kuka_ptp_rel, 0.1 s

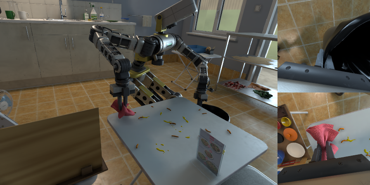R joints 70 135 -92 115 97 -69 9, 112 -564 601, 0 0 -100, 51 86 0, 15. L joints 58 12 -90 87 56 -75 -68, 397 -28 430, 7 -10 -99, 57 -81 12, 6. Torso joints 89. Base. Camera 531 -1155 1012, -44 79 -41, 86 51 4

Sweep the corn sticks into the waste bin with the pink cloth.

R: PTP_REL {A1 -0.63, A2 2.04, A3 0.03, A4 1.90, A5 0.23, A6 0.54, A7 6.58}
R: GRIP(7.1)
L: GRIP(0.4)
